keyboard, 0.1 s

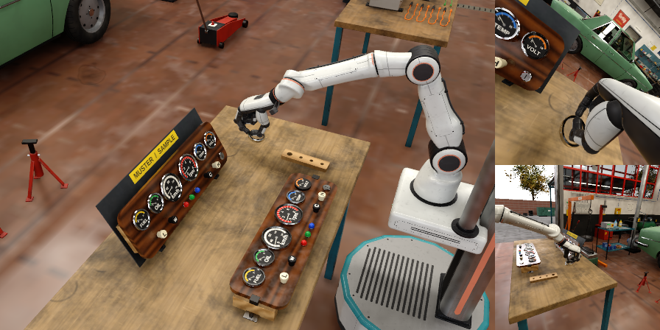R 42 1046 1495, -5 100 3, -88 -6 47, 0, tips 25 55 154, 26 78 156, 9 64 89, -15 60 80, -31 60 72. Base. Camera 1114, 2 62 78, 100 -3 0

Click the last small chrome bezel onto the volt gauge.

> d12 r5 s21
